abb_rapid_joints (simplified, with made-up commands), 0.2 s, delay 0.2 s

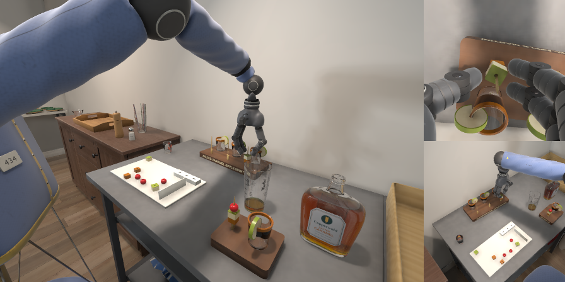R joints 122 9 -126 71 -71 39 27, 923 -32 106, 0 1 -100, -54 84 1, 29, tips 0 -26 177, 15 25 178, -15 26 178. Torso joints 447. Base. Camera 529 -701 401, 31 90 -32, 95 -32 1
MoveAbsJ [121.6,8.9,-125.7,71.3,-70.8,38.8,26.7], v10, fine, tool0;
g_MoveTo 28.8;
Set_thumb [0.0,-26.0,176.6];
Set_index [15.2,24.9,178.2];
Set_middle [-15.2,25.7,178.5];
Set_torso [447.0];
Set_base [0.0,0.0,0.0];

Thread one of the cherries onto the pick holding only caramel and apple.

MoveAbsJ [125.3,10.9,-123.9,76.8,-72.4,39.2,29.7], v200, fine, tool0;
g_MoveTo 24.8;
Set_thumb [0.0,-24.9,176.6];
Set_index [15.2,23.9,178.2];
Set_middle [-15.2,24.5,178.4];
